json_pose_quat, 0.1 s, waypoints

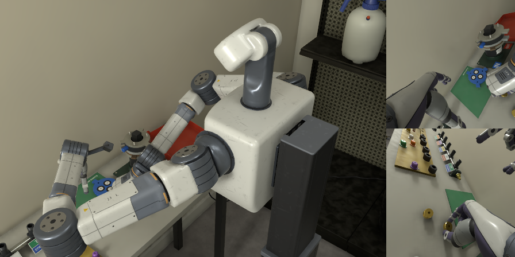R 454 150 17, 0 0 -100, 63 77 0, 9, tips 16 30 124, 16 62 125, 7 45 62, -10 43 56, -22 42 51. L 519 263 190, 0 0 -100, -91 41 0, 96, tips 15 12 123, 23 -106 124, 6 -106 125, -10 -40 67, -22 -38 61. Base. Camera -473 859 1227, 52 -60 -61, -76 -65 -1
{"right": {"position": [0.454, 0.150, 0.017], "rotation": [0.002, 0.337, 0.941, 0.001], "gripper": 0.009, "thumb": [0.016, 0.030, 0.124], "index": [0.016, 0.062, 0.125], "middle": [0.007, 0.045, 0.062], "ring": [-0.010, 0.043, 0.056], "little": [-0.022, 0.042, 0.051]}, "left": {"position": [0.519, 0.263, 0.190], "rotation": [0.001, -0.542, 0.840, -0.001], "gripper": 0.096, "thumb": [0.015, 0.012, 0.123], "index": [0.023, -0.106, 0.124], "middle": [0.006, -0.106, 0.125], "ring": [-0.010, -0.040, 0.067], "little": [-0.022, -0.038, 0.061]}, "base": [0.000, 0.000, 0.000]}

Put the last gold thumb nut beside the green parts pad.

{"right": {"position": [0.454, 0.151, 0.017], "gripper": 0.000, "thumb": [0.016, 0.034, 0.123], "index": [0.017, 0.058, 0.124], "middle": [0.007, 0.044, 0.063], "little": [-0.021, 0.042, 0.051]}, "left": {"position": [0.520, 0.262, 0.190], "rotation": [0.001, -0.538, 0.843, -0.001], "gripper": 0.081, "thumb": [0.015, 0.001, 0.124], "index": [0.024, -0.091, 0.125], "middle": [0.006, -0.094, 0.125], "little": [-0.021, -0.039, 0.061]}}
